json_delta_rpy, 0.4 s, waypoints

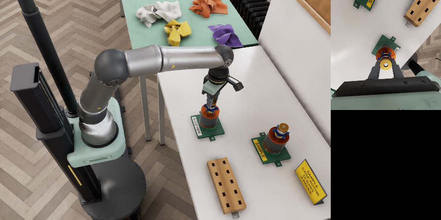R 508 -90 173, 0 0 -100, -79 -61 0, 32. Base. Camera 176 -701 976, 14 60 -79, 97 -23 0

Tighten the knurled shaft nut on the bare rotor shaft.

{"arm": {"position": {"x": 0.0, "y": -0.1, "z": 0.0}, "rotation": {"roll": 0.1, "pitch": 0.0, "yaw": -41.1}, "grip": 0.00}, "base": {"forward": 0.0, "left": 0.1, "turn_left": 0.0}}
